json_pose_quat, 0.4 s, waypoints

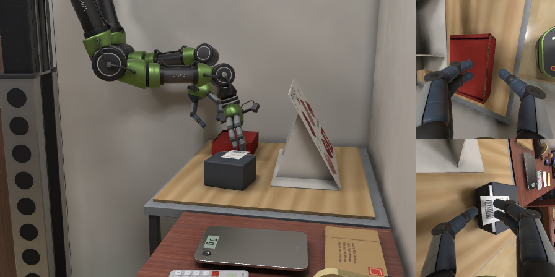R 593 -247 98, 16 -70 -69, -30 -70 64, 27, tips 0 -23 146, 12 22 146, -12 22 147. L 502 32 122, 34 -38 -86, -88 19 -44, 45, tips 0 32 145, 12 -31 146, -12 -30 147. Base. Camera 510 -1699 468, -1 97 -23, 100 1 0
{"right": {"position": [0.593, -0.247, 0.098], "rotation": [0.368, 0.914, -0.111, 0.130], "gripper": 0.027, "thumb": [0.000, -0.023, 0.146], "index": [0.012, 0.022, 0.146], "middle": [-0.012, 0.022, 0.147]}, "left": {"position": [0.502, 0.032, 0.122], "rotation": [0.022, -0.577, 0.772, -0.266], "gripper": 0.045, "thumb": [0.000, 0.032, 0.145], "index": [0.012, -0.031, 0.146], "middle": [-0.012, -0.030, 0.147]}, "base": [0.000, 0.000, 0.000]}

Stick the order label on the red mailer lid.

{"right": {"position": [0.583, -0.267, 0.088], "rotation": [0.367, 0.914, -0.109, 0.132], "middle": [-0.012, 0.021, 0.147]}, "left": {"middle": [-0.012, -0.030, 0.146]}}
